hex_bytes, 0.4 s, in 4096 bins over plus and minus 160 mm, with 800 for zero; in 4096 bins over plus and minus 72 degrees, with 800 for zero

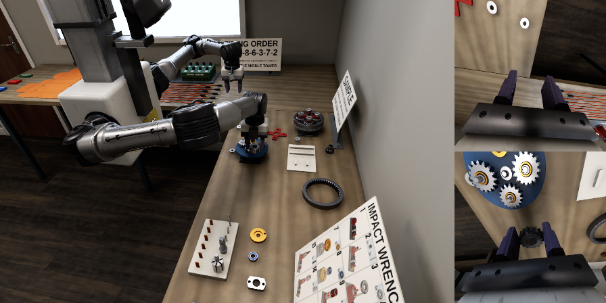R 56 608 823, 0 100 0, 98 0 -19, 43. L -12 548 1193, 0 100 0, -98 0 22, 47. Base. Camera 727, -5 61 79, 100 8 0

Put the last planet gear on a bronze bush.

D0670D8158047F8813A8F80080080080080080080E800800800
